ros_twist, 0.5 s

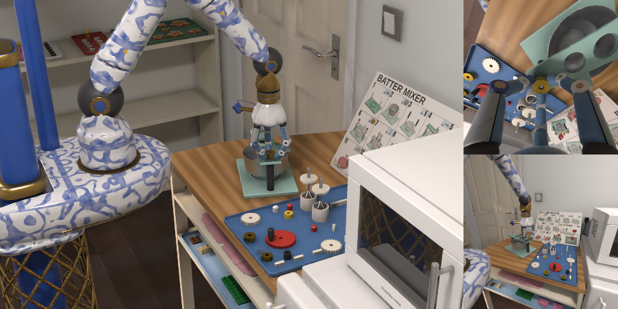R 463 -109 926, 0 -1 -100, 99 17 0, 23, tips 0 -19 146, 17 10 146, -16 10 147. Base. Camera -266 -1564 1753, 35 82 -45, 91 -41 -4

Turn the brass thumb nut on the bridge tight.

twist: {linear: {x: -0.001, y: 0.000, z: 0.000}, angular: {x: 0.00, y: -0.01, z: -2.05}}
gripper: {position: 0.008}
thumb: {thumb_x: 0.000, thumb_y: 0.000, thumb_z: 0.000}
index: {index_x: 0.000, index_y: 0.000, index_z: 0.000}
middle: {middle_x: 0.000, middle_y: 0.000, middle_z: 0.000}
cmd_vel: {linear: {x: 0.000, y: 0.000}, angular: {z: 0.000}}
